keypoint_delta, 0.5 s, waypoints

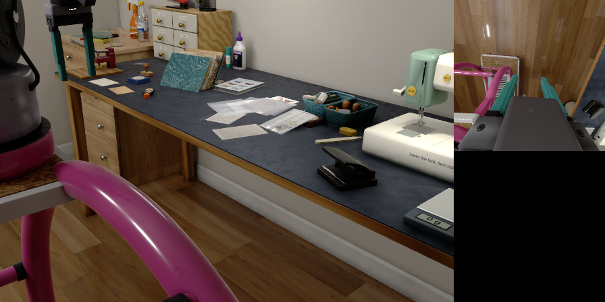R -310 228 980, 2 100 1, 77 -2 63, 50. Camera 510, 0 38 92, 100 0 0

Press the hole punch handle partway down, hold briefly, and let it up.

R603532501572498551496494485
